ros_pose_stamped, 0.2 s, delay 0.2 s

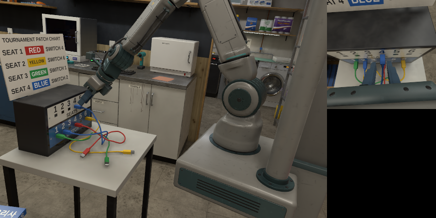R 595 142 164, 58 20 -79, 31 -95 -2, 24. Base. Camera -46 743 453, 43 -84 -33, -87 -48 10
pose: {position: {x: 0.5951, y: 0.1421, z: 0.1641}, orientation: {x: -0.935, y: -0.144, z: -0.319, w: 0.060}}
gripper: {position: 0.0237}
base: {forward: 0.0000, left: 0.0000, turn_left: 0.000}

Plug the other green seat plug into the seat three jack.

pose: {position: {x: 0.5475, y: 0.1472, z: 0.1663}, orientation: {x: -0.901, y: -0.349, z: -0.237, w: 0.098}}
base: {forward: -0.0001, left: 0.0000, turn_left: 0.000}
